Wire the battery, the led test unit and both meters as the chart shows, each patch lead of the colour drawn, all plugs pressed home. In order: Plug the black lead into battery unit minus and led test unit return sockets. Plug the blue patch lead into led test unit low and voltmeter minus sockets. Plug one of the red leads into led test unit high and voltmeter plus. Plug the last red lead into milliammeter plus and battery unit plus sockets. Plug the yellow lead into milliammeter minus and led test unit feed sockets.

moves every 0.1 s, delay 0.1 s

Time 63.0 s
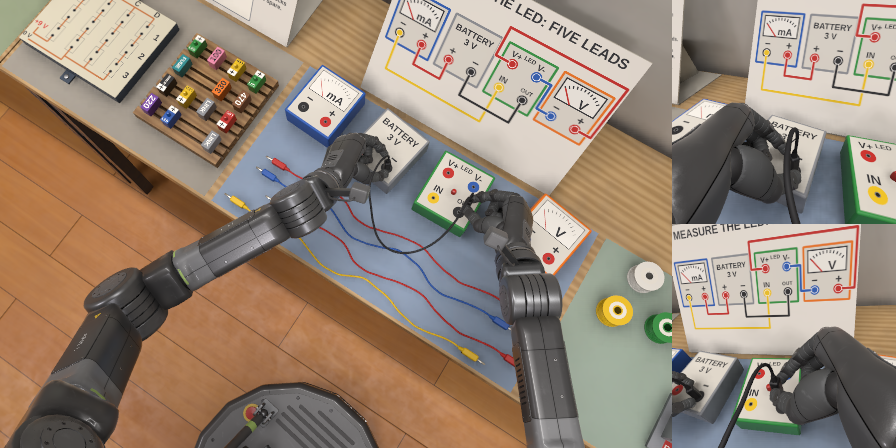C574 R553736325447570547567500574000t515536623i516556625m506545562r490543556l478542551e563694205 L516750348565575511499515401010t516471625i516436626m506456572r490459565l478461558e416726280

R499462497500509499500 L490486497m500500502r500500501
R500456494500512499500 L486478497
R501459489500514499500 L483469496499502499500
R503476485500514500500e508498492 L484462497498505499500
R503499484500514500500e503508492 L488457499497509499500
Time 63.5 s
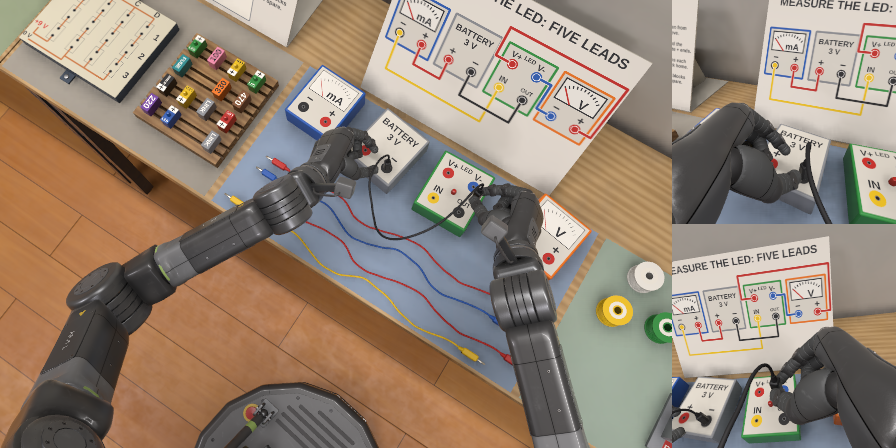C574 R554719322458571556580499560000t515536623i516556625m506545562r490543556l478542551e568691202 L510739347566575509497514401010t516471625i516436626m506456574r490459565l478461559e408723283

R503525487500514499500e496519493 L497458503496512498500
R501542492500513499500e488527497 L507463507495515498500
R499546496500510499500e484527500 L518473512494516499500
R499542498500507500500e484523501 L527483517494517499500
R500531498500504500500e488516501 L532492519494516499500
